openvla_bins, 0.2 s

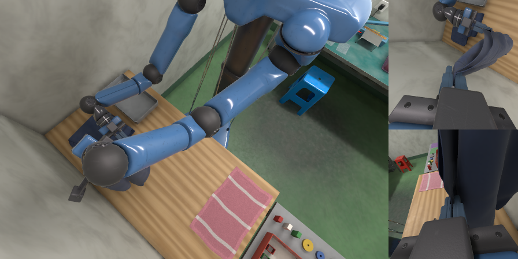R -282 63 813, 65 74 19, -68 67 -30, 6. L -282 56 523, -56 -3 83, 63 63 45, 7. Base. Camera 1178, 8 -36 -93

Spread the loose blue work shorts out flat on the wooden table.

122 123 124 129 119 136 1 134 135 128 129 120 115 18 128 128 128
